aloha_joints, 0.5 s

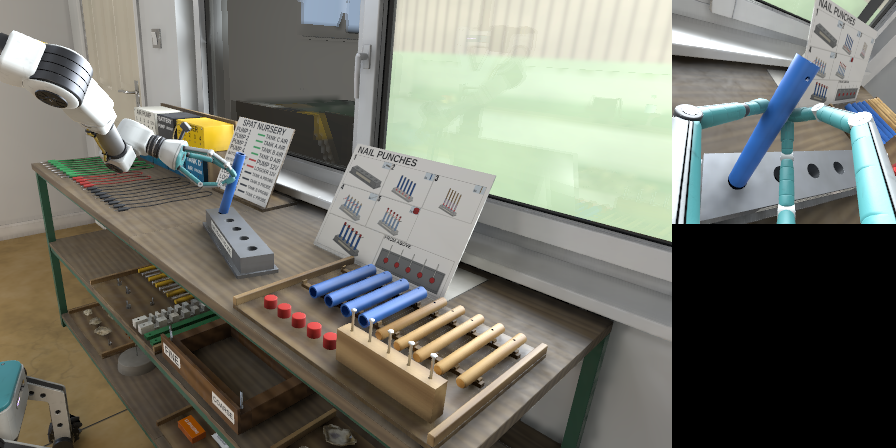R joints 70 6 -122 74 9 -87 -140, 750 -23 163, 87 -37 -33, -40 -92 -2, 16, tips 0 -25 199, 5 7 196, -5 7 196. Torso joints 473. Base. Camera 499 -1337 509, 37 86 -34, 92 -38 4
[1.219, 0.098, -2.130, 1.287, 0.156, -1.525, -2.450, 0.09, 0.000, -0.025, 0.199, 0.005, 0.007, 0.196, -0.005, 0.007, 0.196, 0.473, 0.000, 0.000, 0.000]

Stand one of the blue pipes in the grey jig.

[1.058, -0.009, -2.227, 1.064, -0.064, -1.656, -2.333, 0.10, 0.000, 0.011, 0.185, 0.000, -0.016, 0.189, 0.000, -0.017, 0.189, 0.474, 0.000, 0.000, 0.000]
